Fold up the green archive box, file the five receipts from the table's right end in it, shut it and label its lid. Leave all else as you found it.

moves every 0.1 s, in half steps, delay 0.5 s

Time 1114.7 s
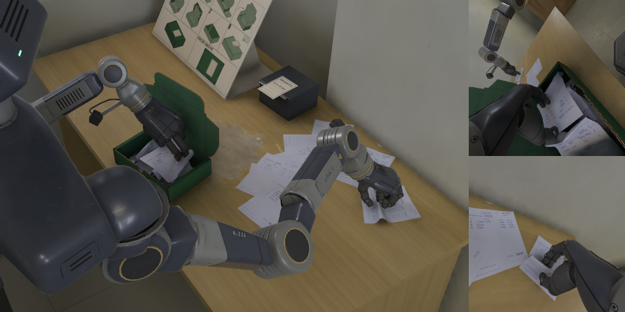C542 R580760501501600500599499513014t516536621i523565623m506565623r490540561l479540555e518712426 L461752536521595525425499566048t515485624i523422625m506422625r490460566l478461560e366729517

Rt500503500m500498500l500501499
R498500499i500497500m500497500r499501499
Rt500503499r500501499
Ri500497500m500497499 L500496500
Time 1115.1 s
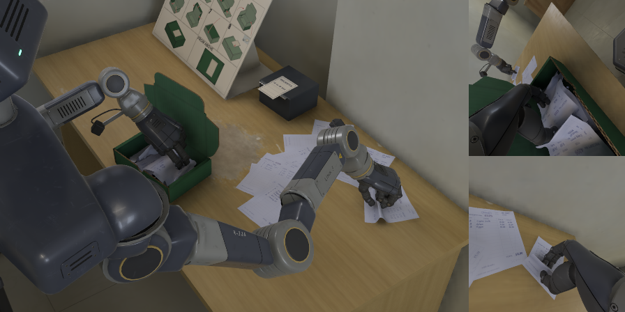C542 R580760501501600500599499513007t516539621i523561623m506562623r490541557l478541552e518711426 L461758536521595525425499566048t515485624i523422625m506422625r490460566l478461560e366731514

Rt500503500m500498500 L500484500i501498501
Ri500498500m500498500 L497460497
R497496497t500503500i500498500 L494432493
R497492497t500504499i500497500m500497499 L482412494i500501500
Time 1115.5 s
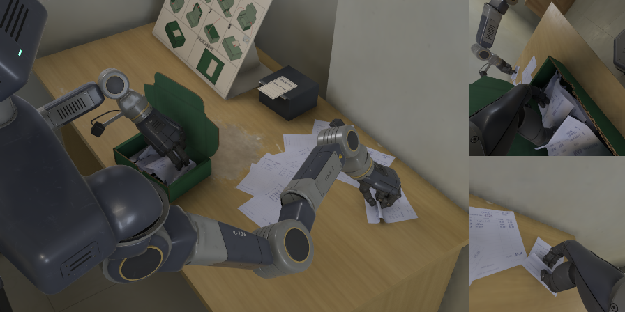C542 R580760501501600500599499513001t516542621i523558623m506559623r490542556l478542551e518711426 L461758536521594525424500565048t515485624i523422625m506422625r490460566l478461560e366731514

R500484498 L462404497e483466533
R500468498t500505499i499496499m500496499 L439416510495494497500e467474516
R498446499i499496499 L420438527488482495500e456492490
R498426499 L412464543480470492500e453508468
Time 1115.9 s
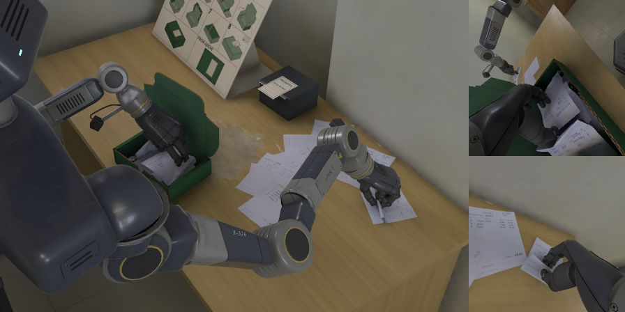C542 R580760501500600500599500513000t516543621i523557624m506558624r490543556l478542551e518711426 L460750536521595525424499566049t515485624i524420626m506422625r490460566l478461560e366729517

R500408498t500506498i499495499m499496499 L410484554475462489500e456516455
R500408498 L409494559473458488500e462518451
R498420499i499494498 L409496559473456490500e469516458
R498444499t501507497m500495498 L409498559473458490500e473510465
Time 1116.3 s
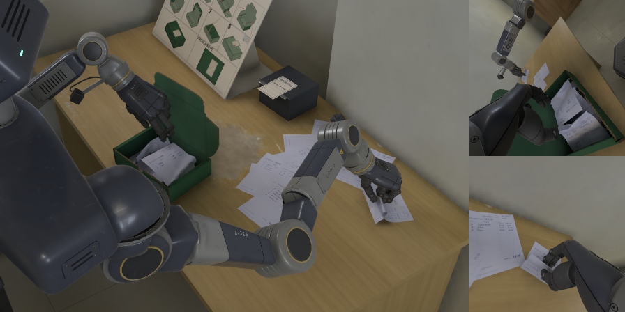C542 R580753501500600500599500513000t516543622i523557624m506557624r490543556l478542551e519710426 L448732539521595523421503561049t515485624i524421626m506422625r490460566l478461560e359724520

L409498559475458489500e477506471
R500494500 L419496550477462491500e481502480
L439496537482470492500e485498489
L462498523489482496500
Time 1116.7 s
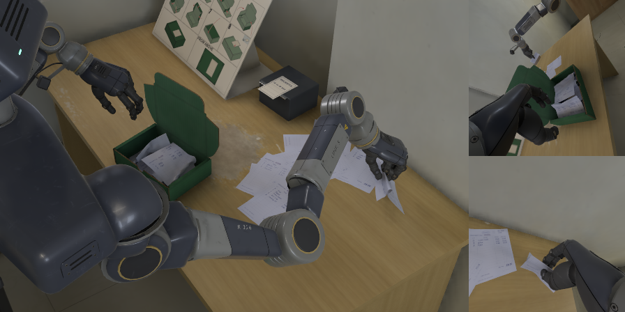C542 R580734501501600500599499513000t516543622i523556625m506556624r490543556l478542551e523703426 L428730551525596511407520531049t515485624i524421626m506422625r490460566l478461560e351728509

L483498508
hold
R499500496 L500498498502500500500
hold
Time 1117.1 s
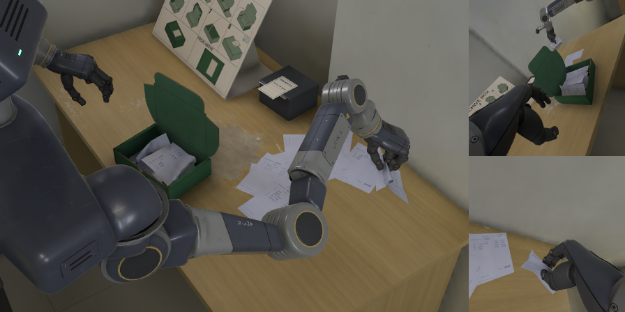C542 R580731501500600500599500513000t516543622i523556625m506555624r490543556l478542551e523701427 L411729562531595501405531500049t515485624i524421626m506422625r490460566l478461560e346729504

hold
hold
R486484501500488498500 L501500498
R468466505500476498500
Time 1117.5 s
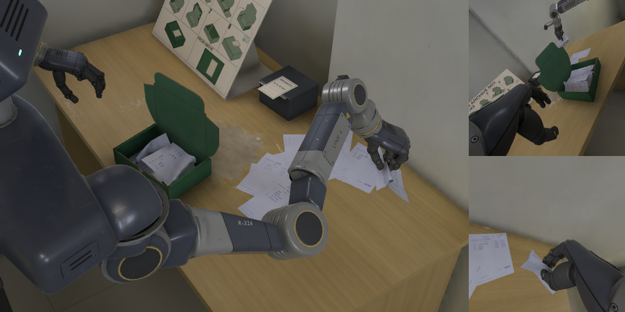C542 R580731501500600500599500513000t516543622i523556625m506555624r490543556l478542551e523701427 L409729563531595501405531496049t515485624i524421626m506422625r490460566l478461560e346728504

R448452506500462498500e509500477
R432444506498450499500e512498473
R418450503498446499500e508504473
R412460500498446499500
R406472495498446500500
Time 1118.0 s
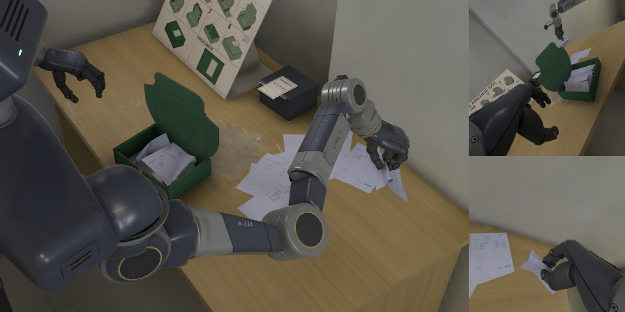C542 R577729502501600500598499519000t516543622i523556625m506555624r490543556l478542551e524702425 L409729563531595501405531497049t515485624i524421626m506422625r490460566l478461560e346728504

R403484490498446500500
R403494488498444499500
R402500486498444499500
R402500484498446500500e493518481
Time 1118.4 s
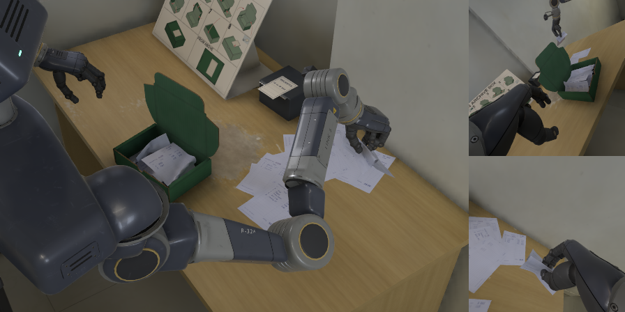C542 R559717503504600499582497557000t516543622i523556625m506555624r490543556l478542551e525703419 L409729563531595501405531497049t515485624i524421626m506422625r490460566l478461560e346729504

R402500484498446500500e496512484
R402502486498446499500e494512491
R402502486498446499500e493512497
R400500487498444500500
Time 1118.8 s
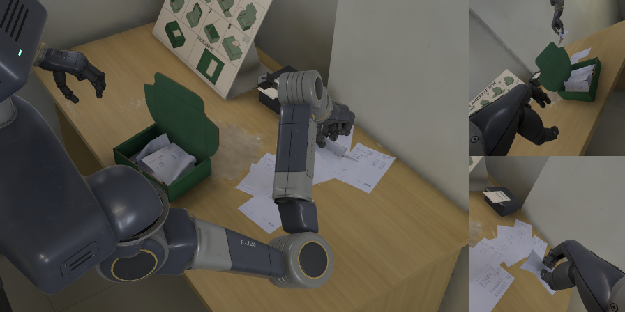C542 R541715501506600499556497583000t516543622i523556625m506555624r490543556l478542551e524709414 L409729563531595501405531497049t515485624i524421626m506422625r490460566l478461560e346729504

R402500486498444500500
R402500486498446499500
R403500488498446499500
R403502498498446500500
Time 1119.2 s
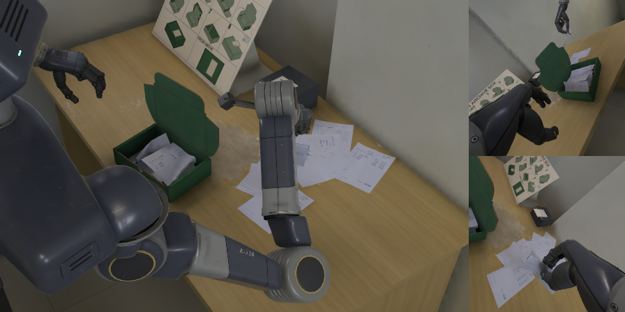C542 R520715499508600501518498598000t516543622i523556625m506555624r490543556l478542551e523711411 L409729563531595501405531497049t515485624i524421626m506422625r490460566l478461560e346728504

R406504510498446500500
R410506529498446499500e493480557
R418508546498446499500
R432508561498446499500
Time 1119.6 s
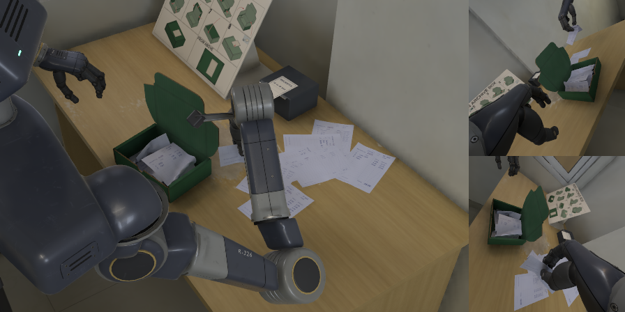C542 R498715496509600502476500597000t516543622i523556625m506555624r490543556l478542551e521713414 L409729563531595501405531497049t515485624i524421626m506422625r490460566l478461560e346729504

R439512574500450500500
R439524590500470500500
R439542599
R453578581e455508546
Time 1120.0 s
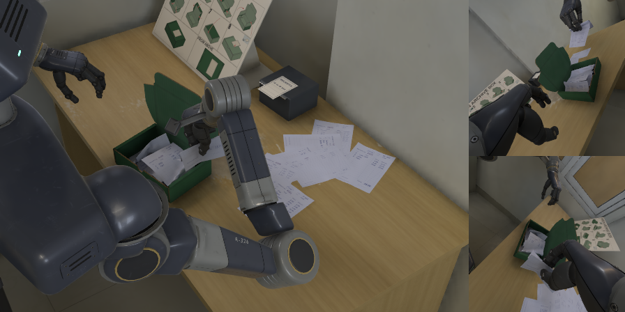C542 R478717501509600504439502579000t516543622i523556625m506555624r490543556l478542551e519709427 L409729563531595501405531497049t515485624i524421626m506422625r490460566l478461560e346728504

R476606553e466530512
R499590521e482536492
R512560497e497530480
R517544486
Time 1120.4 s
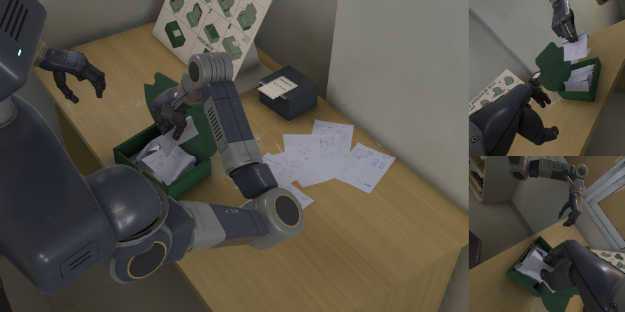C542 R463721519508600504418504558000t517543622i523556625m506555624r490543556l478542551e510704445 L409729563531595501405531497049t515485624i524421626m506422625r490460566l478461560e346728504

R515538486502500500500
R508536490
R503532495
R501524498t499503499i500497499m500499499r500499502l500499501
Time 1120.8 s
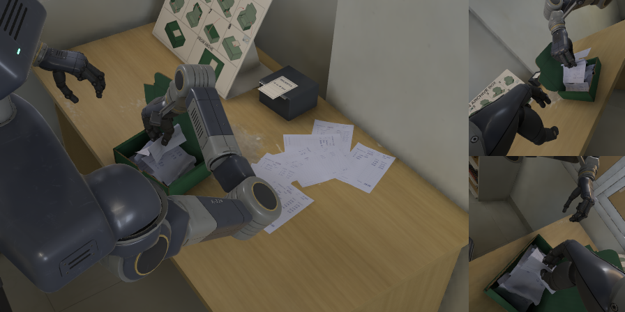C542 R459740529508600505418504558000t517543622i523556625m506555624r490543556l478542551e506710445 L409729563531595501405531497049t515485624i524421626m506422625r490460566l478461560e346729504

R501516498t499495501i501502500m500504501r500498506l501499503
Rt499487502i501508500m500509501r500497507l501497506
R500500498t499486502i501509500m500509501r500499507l501498507
Rt499490502i500507501
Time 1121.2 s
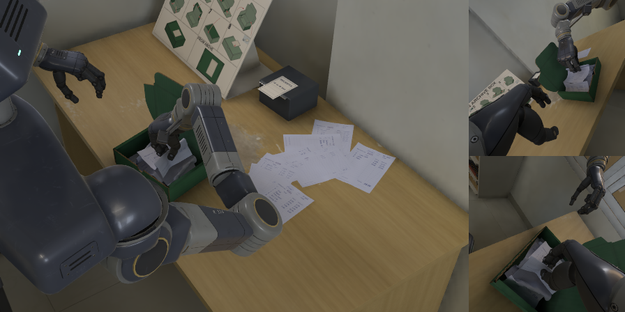C542 R461749527508600505418504558000t517543622i523556625m506555624r490543556l478542551e505715441 L409729563531595501405531497049t515485624i524421626m506422625r490460566l478461560e346729504

Rt499496501i500502501r500501503
Rr500500502l500500501
Rt500498500i500503500m500503500l500500501
Ri500503500
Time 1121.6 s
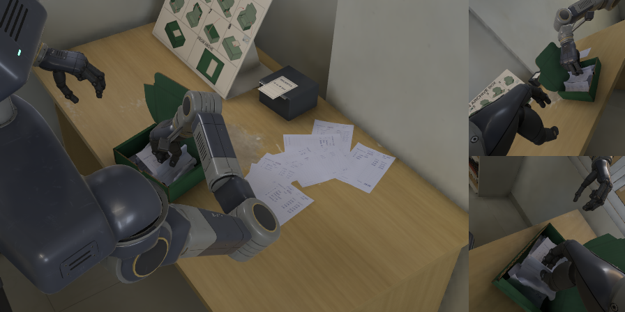C542 R461752527508600505418504558014t516533624i524562625m506562625r490540563l479539556e505716441 L409729563531595501405531497049t515485624i524421626m506422625r490460566l478461560e346729504

hold
hold
Rt500497500i500503500m500502500
hold
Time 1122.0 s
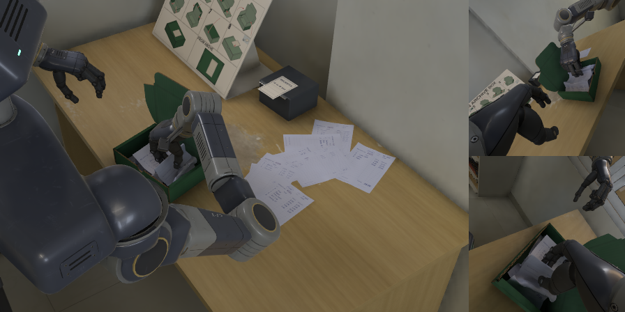C542 R461752527508600505418504558022t515529625i524565626m506565625r490540566l479539559e505716441 L409729563531595501405531497049t515485624i524421626m506422625r490460566l478461560e346729504

hold
hold
R499496496t500496500i500503500m500503500
R499486496m500504500
R501474498502500500500
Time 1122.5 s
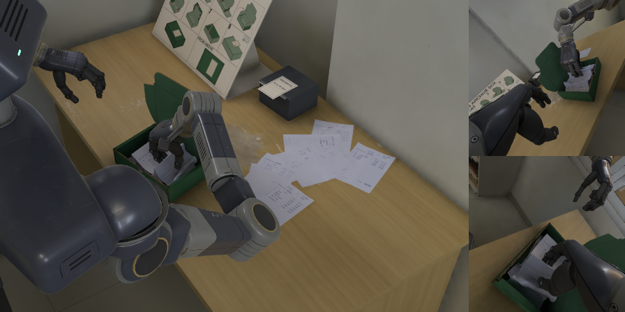C542 R461752527508600505418504558029t515525625i524569626m506569625r490540566l479539560e505716441 L409729563531595501405531497049t515485624i524421626m506422625r490460566l478461560e346729504

R500462502507506496500t500496500i500504500m500504500
R497454507514512490500
R493462522519514485500t501495500i500505500m500505500
R490478537523514482500i500503500m500503500
R486500538519510485500t500495500i500504500m500504500
